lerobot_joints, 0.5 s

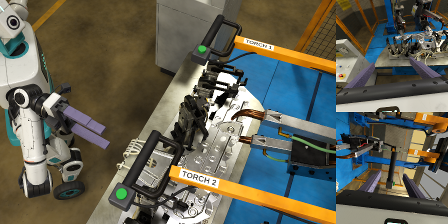R joints 132 87 -59 125 -140 108 -53, 310 -576 1475, 66 -75 0, 1 0 100, 80. L joints 115 66 -43 108 -70 99 19, 387 255 1378, 66 -45 -60, -60 -80 -5, 128. Torso joints 382. Camera 325 -969 2230, 21 47 -86, 94 -33 5
{"right_j1.pos": 132.0, "right_j2.pos": 86.9, "right_j3.pos": -59.4, "right_j4.pos": 124.8, "right_j5.pos": -140.0, "right_j6.pos": 108.1, "right_j7.pos": -53.5, "right_grip.pos": 63, "left_j1.pos": 114.6, "left_j2.pos": 66.4, "left_j3.pos": -43.1, "left_j4.pos": 108.3, "left_j5.pos": -69.7, "left_j6.pos": 99.0, "left_j7.pos": 18.6, "left_grip.pos": 100, "t1.pos": 381.7}

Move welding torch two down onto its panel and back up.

{"right_j1.pos": 132.4, "right_j2.pos": 86.0, "right_j3.pos": -58.9, "right_j4.pos": 125.0, "right_j5.pos": -139.7, "right_j6.pos": 109.9, "right_j7.pos": -53.7, "right_grip.pos": 63, "left_j1.pos": 114.6, "left_j2.pos": 66.5, "left_j3.pos": -43.1, "left_j4.pos": 108.3, "left_j5.pos": -69.7, "left_j6.pos": 99.0, "left_j7.pos": 18.5, "left_grip.pos": 100, "t1.pos": 381.7}
